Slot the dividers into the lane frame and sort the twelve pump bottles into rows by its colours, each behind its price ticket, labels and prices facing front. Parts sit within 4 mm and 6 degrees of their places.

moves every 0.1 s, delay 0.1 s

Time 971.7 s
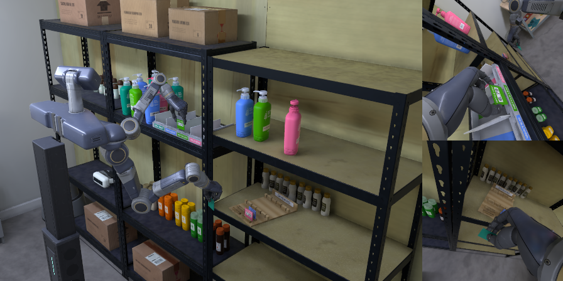C522 R501749694494598520587496549000t515540624i524553625m506553625r490542556l478542551e420744682 L462679779517597517429500571034t514488625i515422625m506455563r490458556l478458551e400675747

L500510502500501499500
hold
hold
hold
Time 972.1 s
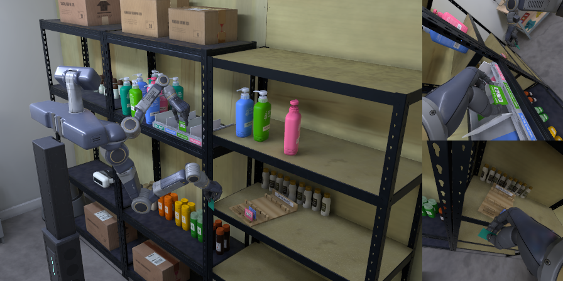C522 R501749694494598520587496549000t515540624i524553625m506553625r490542556l478542551e420744682 L463682780518597516431500572034t514488625i515422625m506455563r490458556l478458551e400677748

hold
hold
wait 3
L498501500500500501500
L499503499499500502500
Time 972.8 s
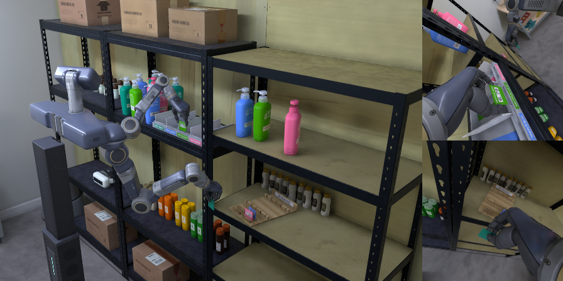C522 R501749694494598520587496549000t515540624i524553625m506553625r490542556l478542551e420744682 L463682780517597516431500572034t514488625i515422625m506455563r490458556l478458551e399677748

L500503499499500503500
L500503499
L500504500500499501500
L499505500
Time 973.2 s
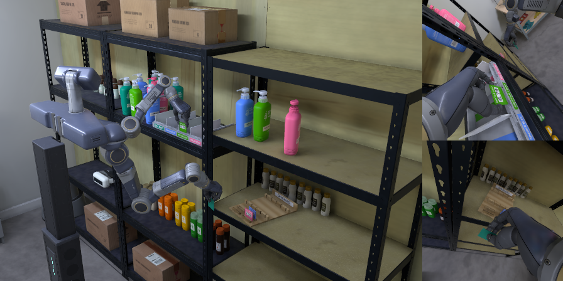C522 R501749694494598520587496549000t515540624i524553625m506553625r490542556l478542551e420744682 L464684780514598516430498571034t514488625i515422625m506455563r490458556l478458551e399677748

R498499499 L498504500
L499503501
L499503501
L498504500
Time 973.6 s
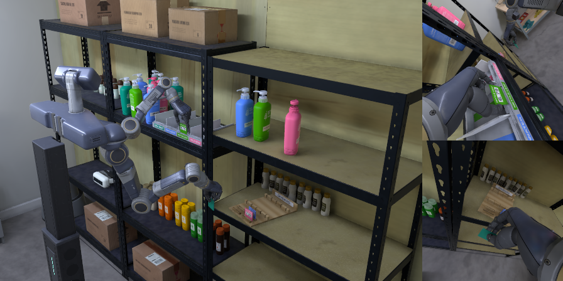C522 R501749694494598520587496549000t515540624i524553625m506553625r490542556l478542551e420744681 L464686780513598516430498571034t514488625i515422625m506455563r490458556l478458551e399678748

Rt500512495r500501500
hold
L497499500
hold
